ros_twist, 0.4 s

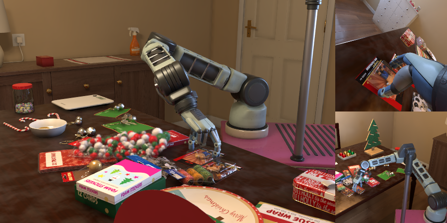R 447 600 20, 0 0 -100, -81 58 0, 68, tips 13 -1 104, 20 80 105, 5 80 105, -8 35 49, -18 34 44. Camera 441 1573 387, 10 -96 -26, -99 -11 1

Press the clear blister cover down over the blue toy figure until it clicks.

twist: {linear: {x: 0.001, y: -0.001, z: 0.032}, angular: {x: 0.00, y: 0.00, z: 0.00}}
gripper: {position: 0.068}
thumb: {thumb_x: 0.000, thumb_y: 0.000, thumb_z: 0.000}
index: {index_x: 0.000, index_y: -0.003, index_z: 0.000}
middle: {middle_x: 0.000, middle_y: 0.000, middle_z: 0.000}
ring: {ring_x: 0.000, ring_y: -0.001, ring_z: 0.006}
little: {little_x: 0.000, little_y: -0.001, little_z: 0.009}
